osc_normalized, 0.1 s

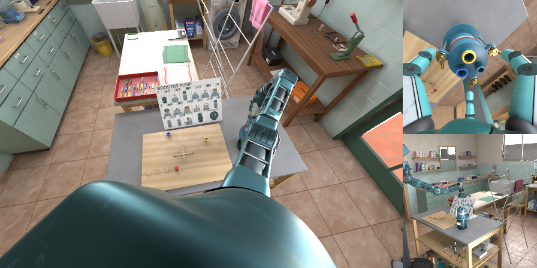R 654 73 297, -12 -17 -98, -55 -81 21, 132, tips 0 -77 152, 63 36 152, -63 37 153. Base. Head 34 57. Camera 87 41 899, 45 30 -84, 56 -83 0

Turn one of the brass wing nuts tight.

[-0.024, -0.033, -0.003, 0.000, 0.000, 0.000, -0.80, 0.000, 0.000, 0.000, 0.000, 0.000, 0.000, 0.000, 0.000, 0.000, 0.000, 0.000, 0.000, 0.000, 0.000]
